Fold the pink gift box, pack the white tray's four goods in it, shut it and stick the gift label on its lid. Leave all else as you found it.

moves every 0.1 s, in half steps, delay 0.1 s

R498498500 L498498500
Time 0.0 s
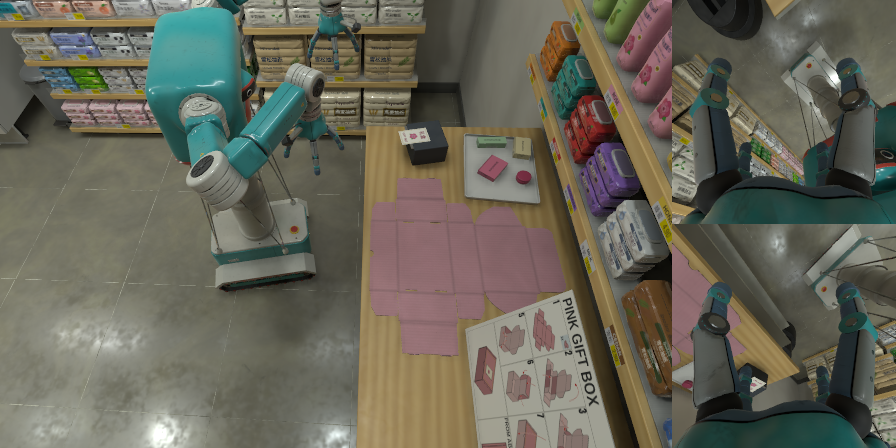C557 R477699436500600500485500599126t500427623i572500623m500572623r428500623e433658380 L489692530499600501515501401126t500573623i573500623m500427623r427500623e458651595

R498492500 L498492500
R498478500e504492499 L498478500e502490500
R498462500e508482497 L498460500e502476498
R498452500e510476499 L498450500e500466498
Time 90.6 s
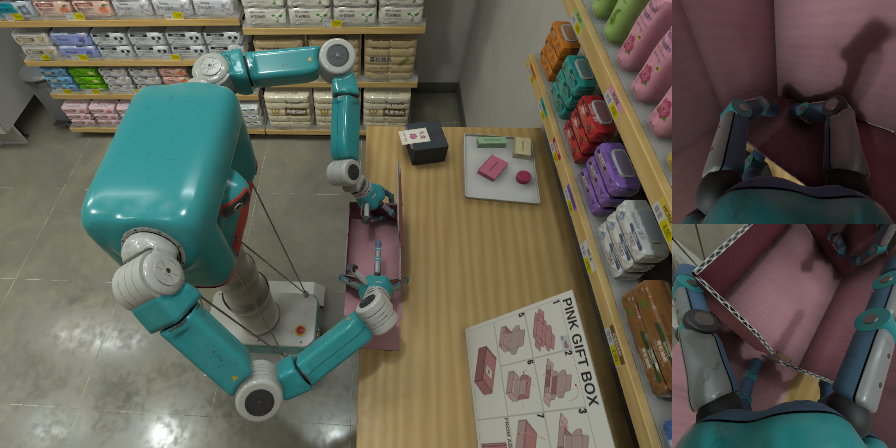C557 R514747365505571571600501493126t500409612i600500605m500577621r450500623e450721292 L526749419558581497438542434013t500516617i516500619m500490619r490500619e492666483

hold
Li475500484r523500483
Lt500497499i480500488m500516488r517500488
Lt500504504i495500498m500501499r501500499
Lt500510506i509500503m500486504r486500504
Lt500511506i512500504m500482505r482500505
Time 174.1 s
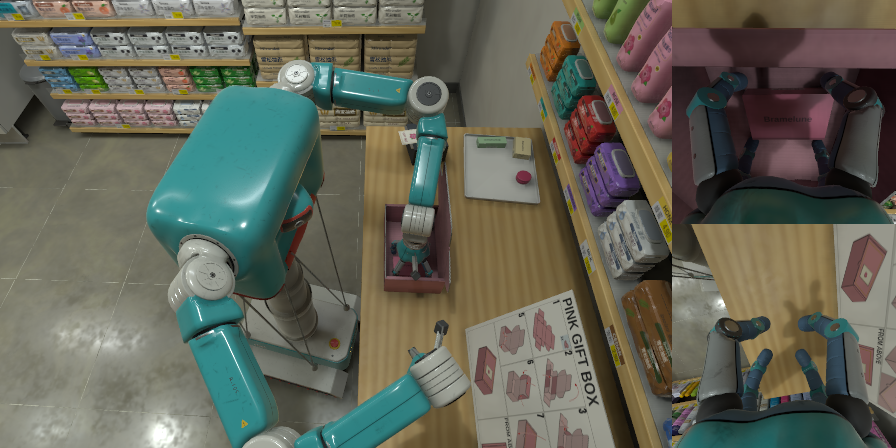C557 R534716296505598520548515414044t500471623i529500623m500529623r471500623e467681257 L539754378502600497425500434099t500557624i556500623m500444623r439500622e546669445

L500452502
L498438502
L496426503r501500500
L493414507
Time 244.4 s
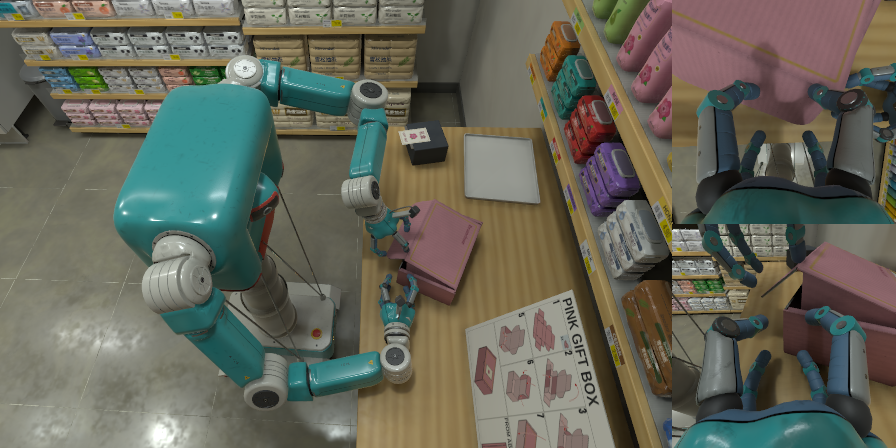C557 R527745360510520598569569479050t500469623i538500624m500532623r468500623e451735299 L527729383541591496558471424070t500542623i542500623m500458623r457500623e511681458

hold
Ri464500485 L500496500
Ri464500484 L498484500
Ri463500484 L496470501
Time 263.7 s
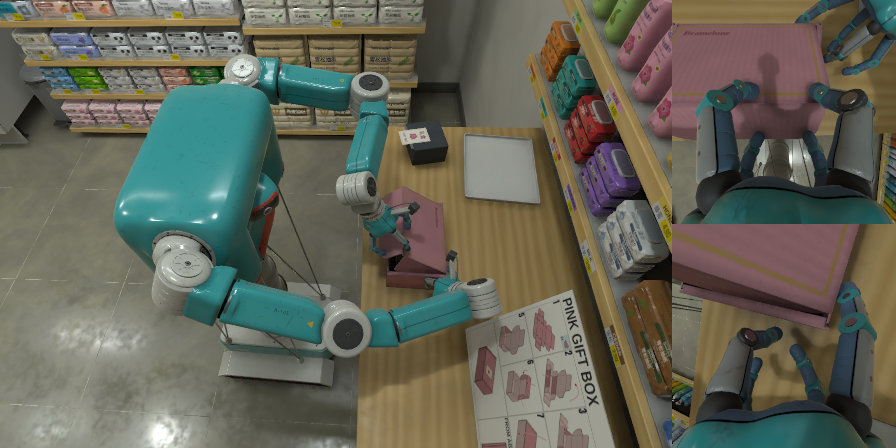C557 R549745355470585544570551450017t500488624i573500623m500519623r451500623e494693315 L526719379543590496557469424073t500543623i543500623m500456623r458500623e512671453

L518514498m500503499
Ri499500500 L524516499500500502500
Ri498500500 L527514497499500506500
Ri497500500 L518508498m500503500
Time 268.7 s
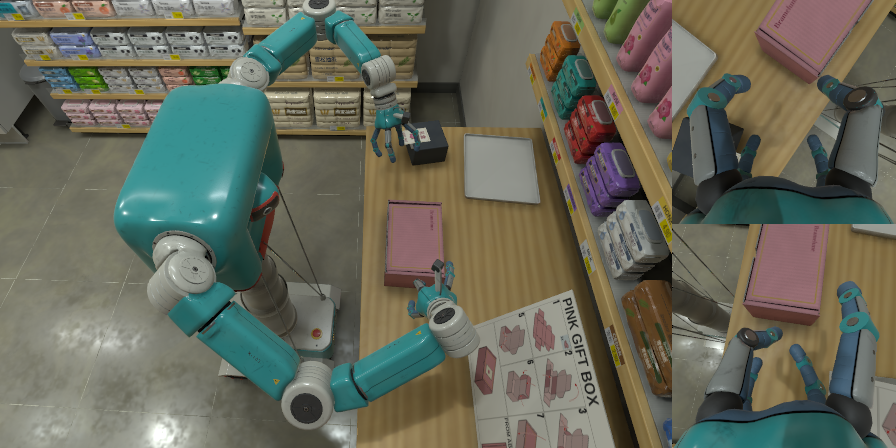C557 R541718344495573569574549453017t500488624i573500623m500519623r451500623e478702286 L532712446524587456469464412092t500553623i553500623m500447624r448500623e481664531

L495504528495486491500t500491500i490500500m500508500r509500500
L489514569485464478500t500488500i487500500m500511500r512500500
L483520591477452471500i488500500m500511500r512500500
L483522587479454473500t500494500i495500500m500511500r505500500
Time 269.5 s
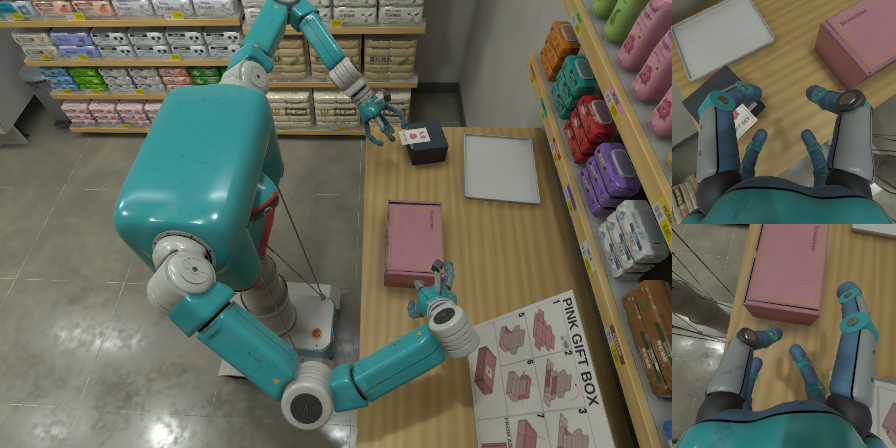C557 R541718344495573569574549453017t500488624i573500623m500519623r451500623e478702286 L530719469563567461497452413063t500538623i538500623m500462624r462500623e453657543

L497512526493486491500t500499500i499500500
L499512526493484491500i501500501
L499514526495484491500m500499500e481522508
L497512524495486491500e472542511
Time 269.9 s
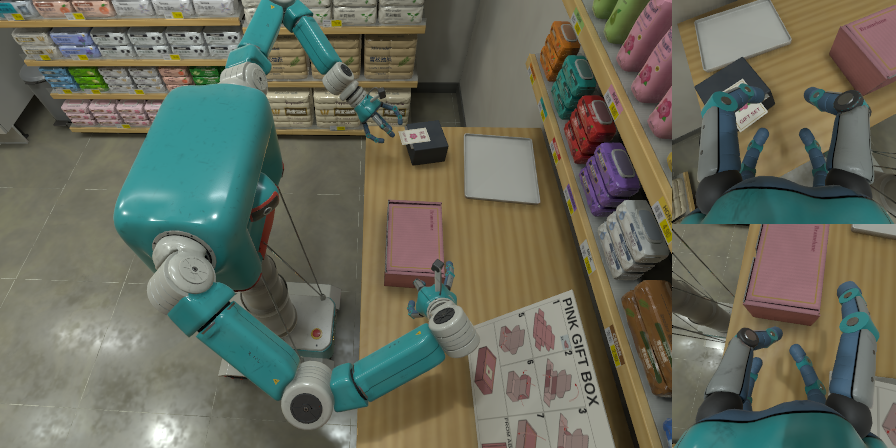C557 R541718344495573569574549453017t500488624i573500623m500519623r451500623e478702286 L530722475572560465504447415059t500537623i536500623m500464623r464500623e449659544

L497512522493486491500e460570513
L499514526493486491500e450586512
L498514530493486491500e445588505
L498512530493484491500e444592497
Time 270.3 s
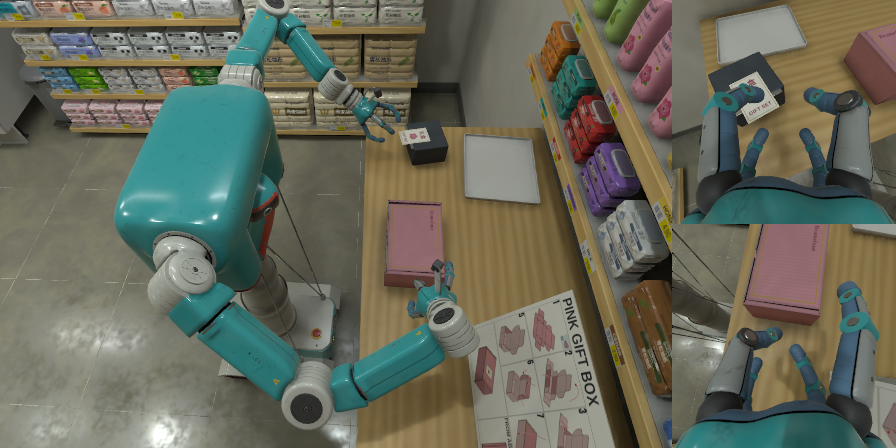C557 R541718344495573569574549453017t500488624i573500623m500519623r451500623e478701286 L530725481579554471509442419059t500537623i536500624m500464623r463500623e439675546

L498514528493484491500e445596489
L499512524495486491500e452584484
L498508516497492494500e466558486
L497504508499496496500e479534489
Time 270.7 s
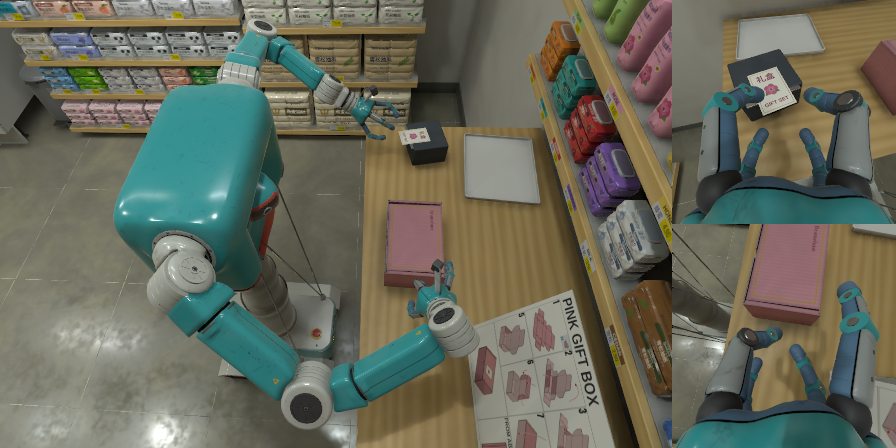C557 R541718344495573569574549453017t500488624i573500623m500519623r451500623e478702286 L530728487585548477514438423059t500537623i536500624m500464623r463500623e428692544

L500500504e493514495
Le498506498
hold
hold
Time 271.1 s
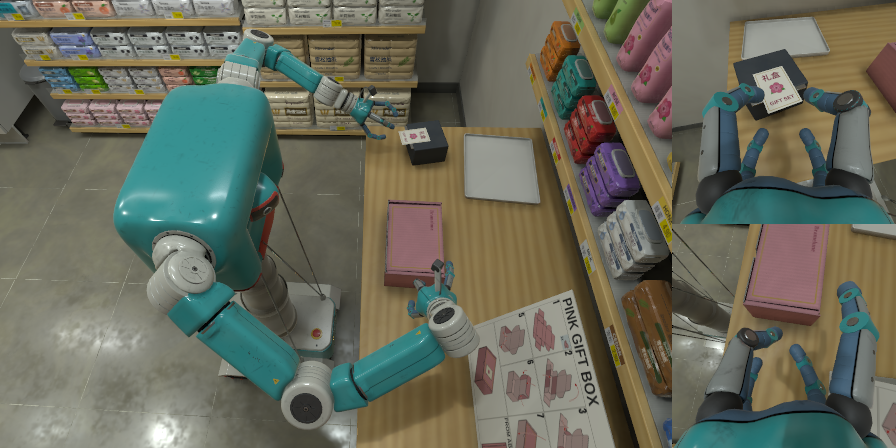C557 R541718344495573569574549453017t500488624i573500623m500519623r451500623e478702286 L530729488586547478514438423059t500537623i536500624m500464623r463500623e427694543

L508524501499498496500t500494501i493500500m500507500r507500500e485562476
L518548500497496492500t500489501i487500500m500512500r512500500e474612450
L525548497497498492500t500488500i487500500m500512500r512500500e488592452
L527534495t500493500i494500500m500506500r507500500e508554467
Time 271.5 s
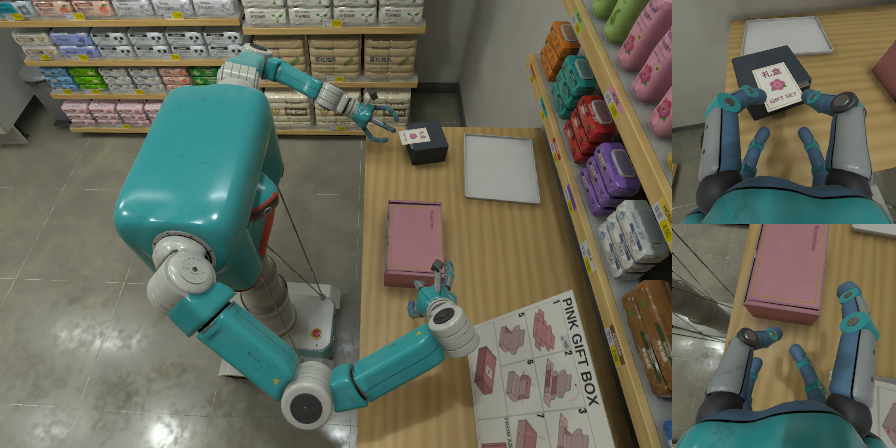C557 R541718344495573569574549453017t500488624i573500623m500519623r451500623e478702286 L533736488588543478513436424045t500529624i529500624m500471623r470500624e424710536

L529518494t500490496i486500495m500513495r514500495e519538476
L529506494t500497500i496500500m500504500r504500500e523532479
L529500496t500493497i489500496m500510496r510500496e524524483
L525496495t500486494i480500489m500519490r519500490e522518487
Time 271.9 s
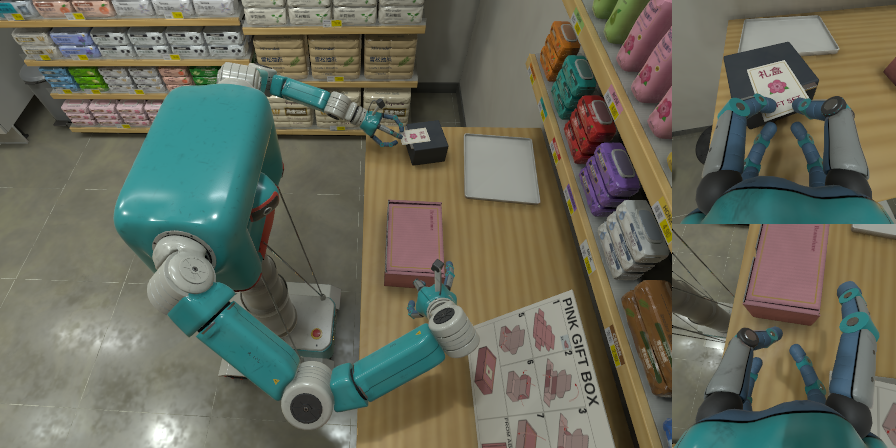C557 R541718344495573569574549453017t500488624i573500623m500519623r451500623e478702286 L539740486588542478512436424027t500521622i519500622m500480622r481500622e429717531

L512496498t500499500i497500499m500502500r502500500e513510492
L502496498t500496498i493500497m500507497r507500497e504502497
Lt500509505i513500507m500487507r487500507e502500500
Lt500506503i511500505m500490505r485500507
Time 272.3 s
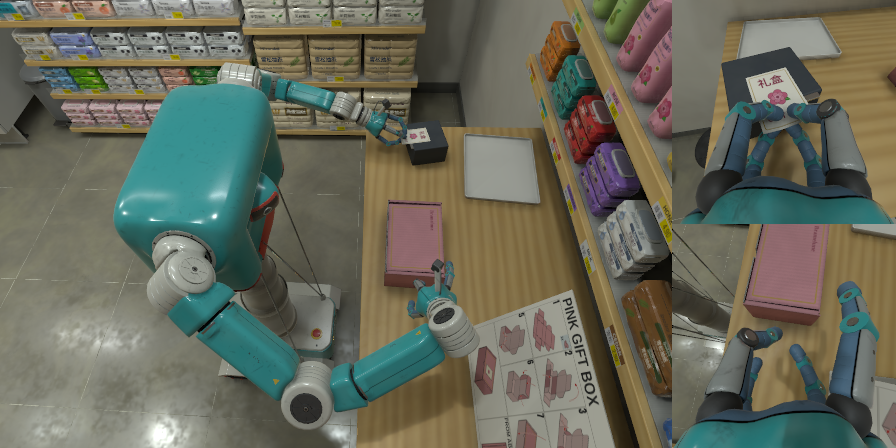C557 R541718344496573569574549453017t500488624i573500623m500519623r451500623e478702286 L542740485588543478512436424012t500514620i510500618m500489618r490500618e431719530

Lt500502503i509500504m500496504r488500506
Lt500497501i502500501m500503501r492500504
Lr494500503
Lt500495500m500505500
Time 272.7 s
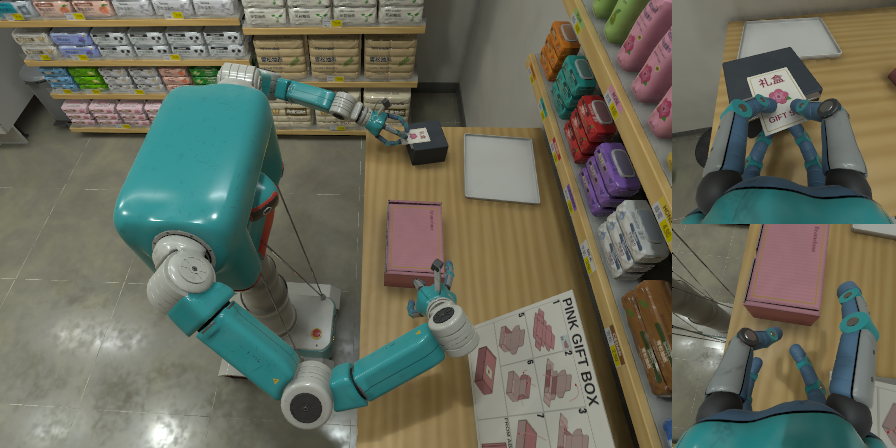C557 R541718344495573569574549453017t500488624i573500623m500519623r451500623e478702286 L542740485588543478512436424020t500517623i519500623m500483623r481500623e431719530

Lt500495500m500505500
Lt500495500m500505500
Lt500495500i501500500m500505500
Lt500495500m500506500
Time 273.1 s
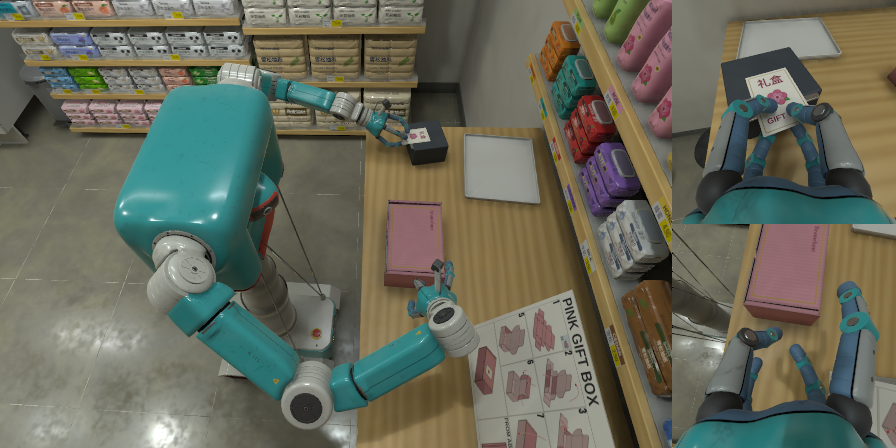C557 R541718344495573569574549453017t500488624i573500623m500519623r451500623e478702286 L542740485588542478512436424009t500511623i519500623m500488623r480500624e431719530

Lt500495500m500506500
Lt500499499i499500499m500503499r502500499
Lt500496498i494500498m500506496r507500498
Lt500493495i489500495m500511492r512500495
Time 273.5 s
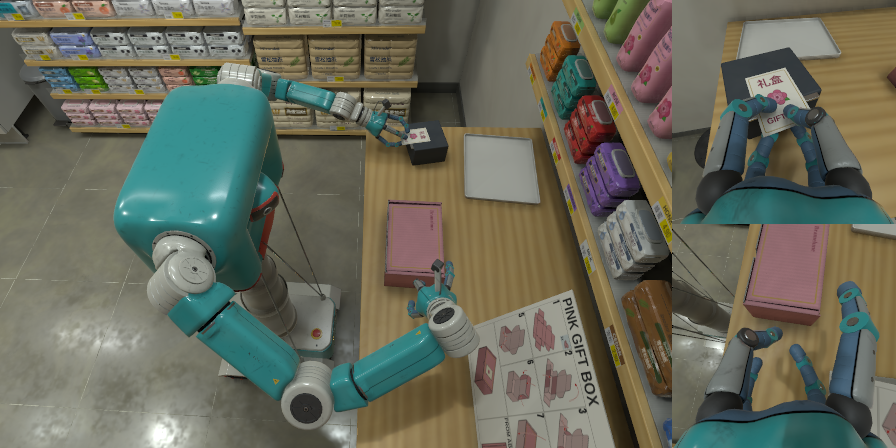C557 R541718344495573569574549453017t500488624i573500623m500519623r451500623e478702286 L542740485588542478512436424004t500509624i519500623m500491624r481500623e431719530

Lt500492495i489500495m500511493r511500495
Lt500495497i496500498m500506496r503500498
Lt500495497i499500500m500506497
Lt500494497i499500501m500508496r501500500
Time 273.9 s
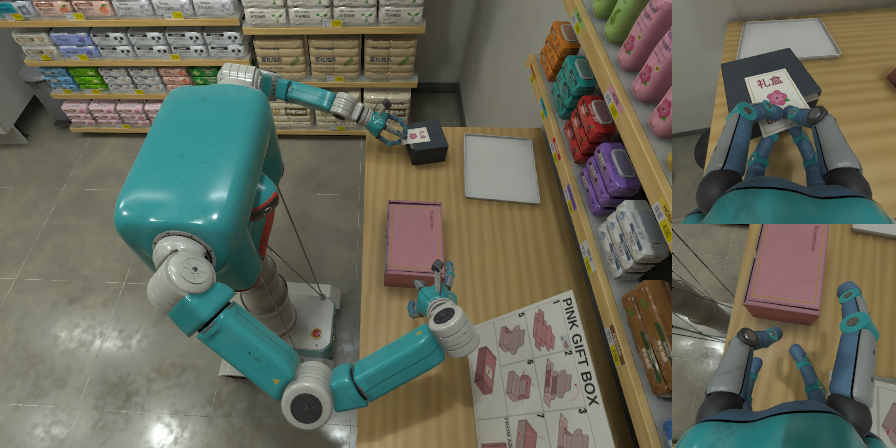C557 R541718344495573569574549453017t500488624i573500623m500519623r451500623e478702286 L542740485588542478512436424001t500508623i510500619m500493622r489500620e431719530

Lt500493496i498500499m500509495r504500498
Lt500492496i496500498m500511494r506500498
L496488501t500492495
L494476501t500491495i495500498e498500500
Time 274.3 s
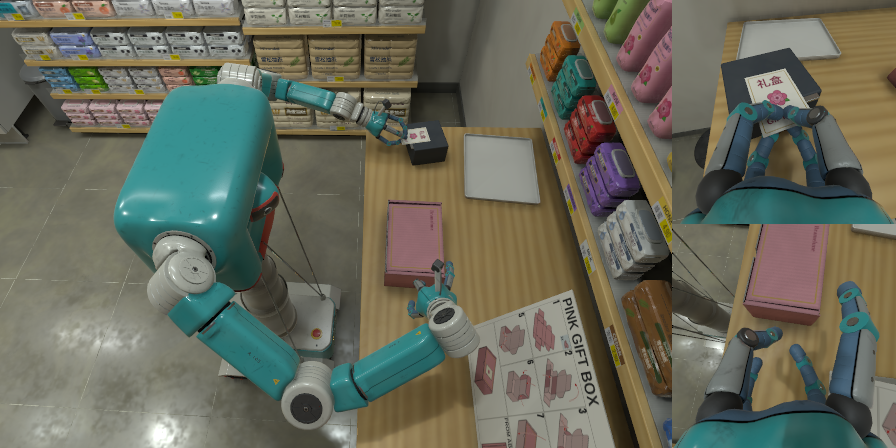C557 R541718344495573569574549453017t500488624i573500623m500519623r451500623e478702286 L542739485588542478512436424001t500508623i509500619m500493623r490500620e431718530

L490462503502500502500m500511494e498498500
L488454502501500506500t500495498i500500501m500507496r500501499e505484511
L481444504504500513500e514456530
L477440503506500519500r501501499
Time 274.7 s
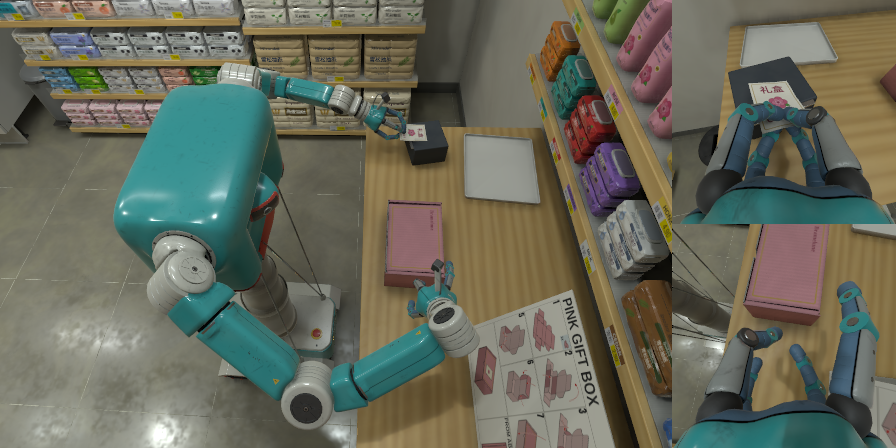C557 R541718344495573569574549453017t500488624i573500623m500519623r451500623e478702286 L540731486586546479515437424000t500506622i509500620m500494622r490500620e432714533

L484460502502500514500i499500500r502501500
L494484501
hold
hold
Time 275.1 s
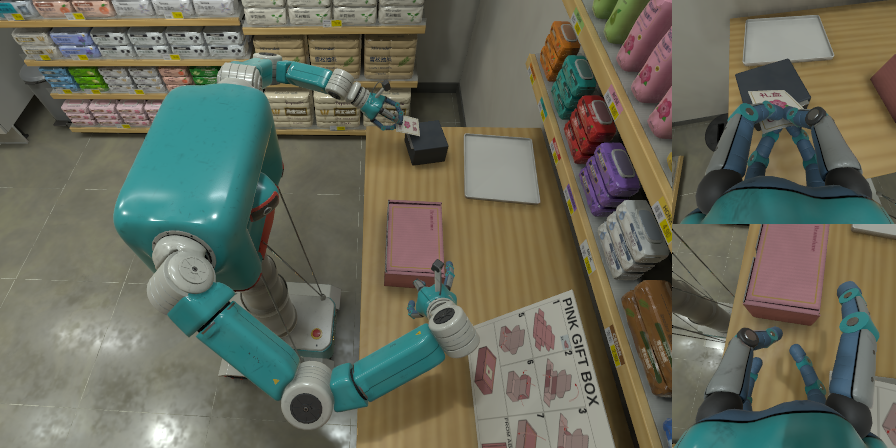C557 R541718344495573569574549453017t500488624i573500623m500519623r451500623e478702286 L537725487582553480520440423000t500506622i509500620m500494622r490500620e434708537

hold
R500498502t500492499i491500500r509500500 L553484478499500506500r502501498
R499498506i487500500r512500500 L604472457495502511500r502501498
R503500506t500494500i488500500r512500500 L603470438493502511500i498500499m501508496r503501498
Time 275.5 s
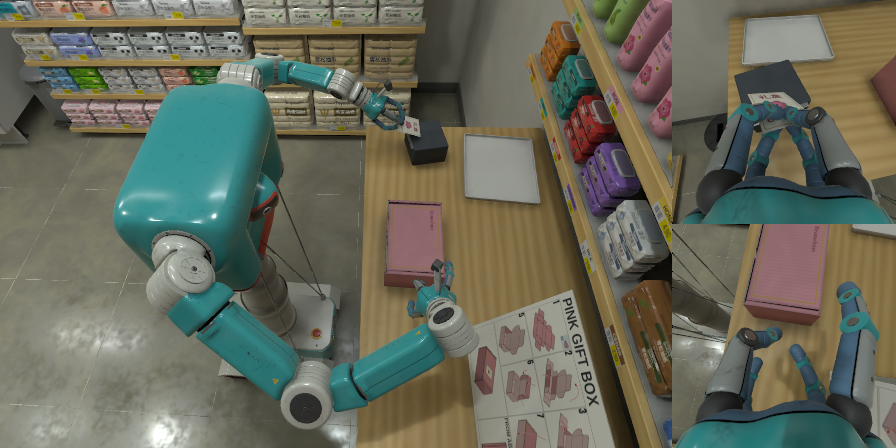C557 R541718345496573569574548453020t500485623i568500623m500519623r455500623e478702287 L545723483581555479521440423000t500506622i509500620m500494622r490500620e449708534

R501498508i489500500r512500500 L566474424493502511500t500494496i497500498m501509495r504501498
R497494510i488500500r512500500 L529478401493504509500t500494497i498500499m501508496r503501499
R499496508i488500500r512500500 L509484382491504509500t500495498i500500499m501506497r502501500
R501498506i488500500r512500500 L500490373491502507500m501506497r502501500
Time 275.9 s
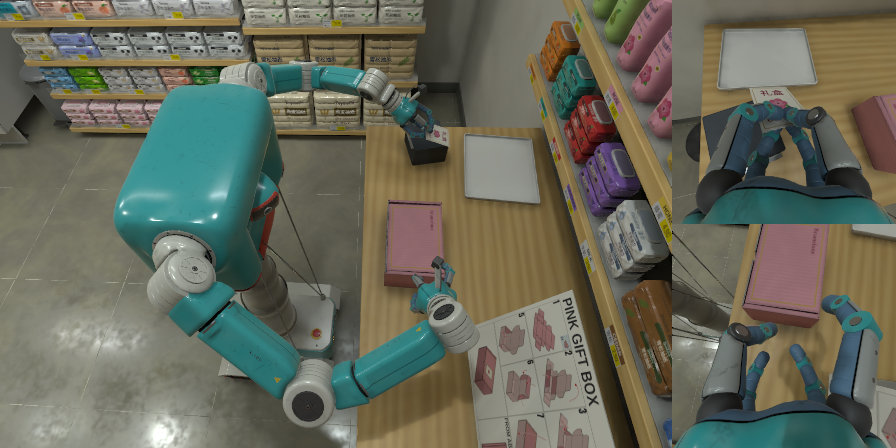C557 R541718347496573569574548453024t500481623i554500623m500519623r469500623e479702287 L558719464575560473524437426000t500506622i509500620m500494622r490500620e470712522

R501498506i488500500r507500500 L492494372491502505500m501506497r502501499
R499496508i488500500r505500500 L481496377489504505500i499500500m501506497r502501498
R497496510i488500500r504500500 L477496378490504503500m501506497r502501498
R499496508i488500500 L473502380490502503500m501506497r502501499
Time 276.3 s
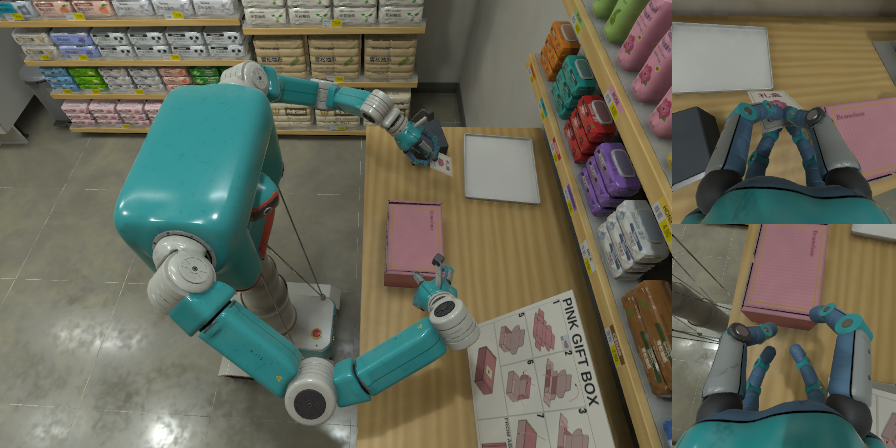C557 R542718348496573569574549453024t500481623i540500623m500519623r478500623e479702288 L556718435572562467525433430000t500506623i510500620m500494623r490500620e482718505

R501498506i488500500 L467506381490502503500t500495497m501506497r502501499
R499498508i487500500 L456506382488504500500m501506497r502501499
R499496510i488500500 L449504381486504500500m501506497r502501499e524504435
R499496508i494500500 L440500382486504500500m501506497r502501499e564440474
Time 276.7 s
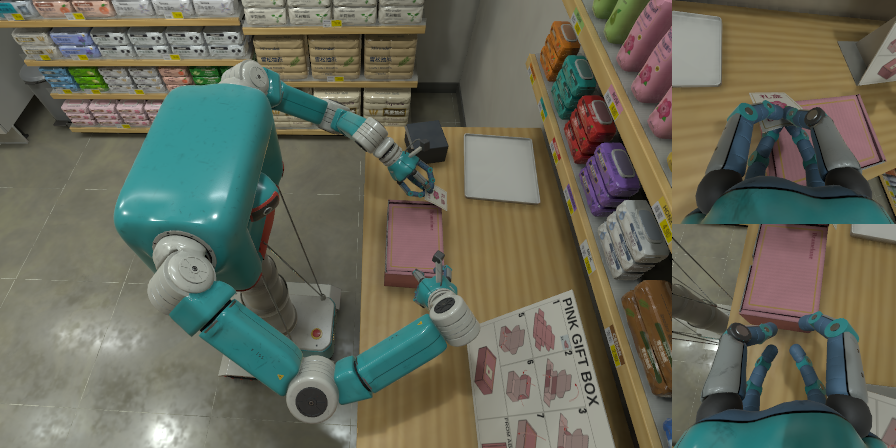C557 R542719350496573569574549453024t500481623i526500624m500519623r480500623e480702289 L547719408570559461525428435000t500506623i510500620m500494623r490500620e488722487

R499496506i495500500 L438498387486506500500m501506497r502501499e598376488
R499498508 L455502428490504501500i498500499m501507496r504502498e578388488
R499498508 L479502471t500494496i496500498m501509495r505502497e535442492
R499496506 L493498495t500495497i499500500m501506497r502502499e510480497
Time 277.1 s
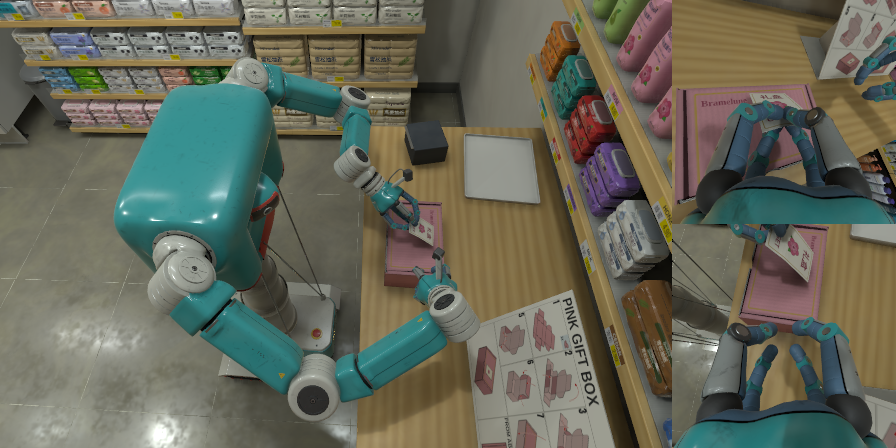C557 R542719351495573569574549454024t500481623i520500624m500519623r481500623e481702290 L537720388570556455523423440000t500506623i510500620m500494623r490500620e503702484

Lm501506497r502502499
R498498500 Lm501506497r502502499
Li499500499m501506497r502502499
Lm501506497r502502499
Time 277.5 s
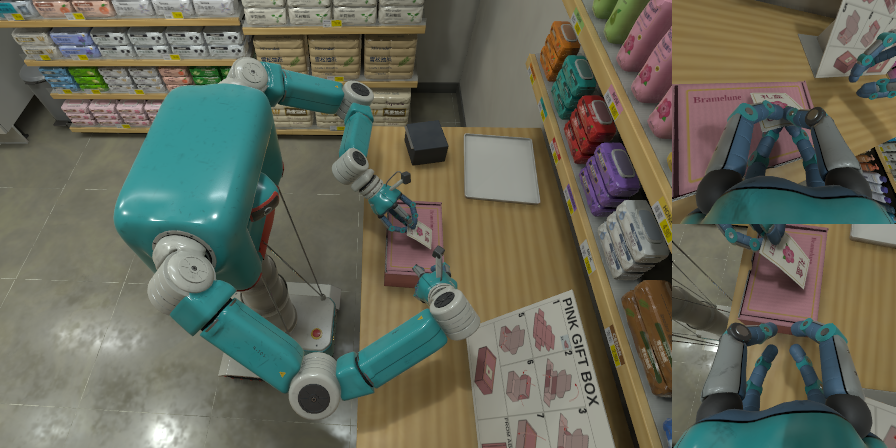C557 R542718352495573569574549453024t500481623i520500624m500519623r481500623e481702290 L536720388569556454523423441000t500506622i510500620m500494623r490500620e503701485

Lm501506497r502502499
Lm501506497r502502499
Lm501506497r502502499
Lm501506497r502502499
Lm501506497r502502499
Lm501506497r502502499
Lm502506497r502502499
